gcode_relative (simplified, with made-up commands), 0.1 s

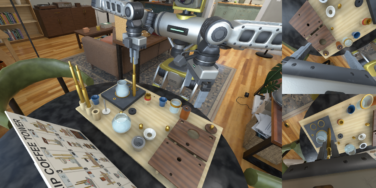R 346 -87 1011, 0 0 -100, 11 99 0, 13. L 385 231 1005, 0 0 -100, -76 -65 0, 110. Base. Camera 792 312 1296, -61 -47 -64, -64 77 4

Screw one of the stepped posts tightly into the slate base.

T1 G91 G1 X0.2 Y-0.3 Z-0.1 A0.0 B0.0 C-12.5 S0.0
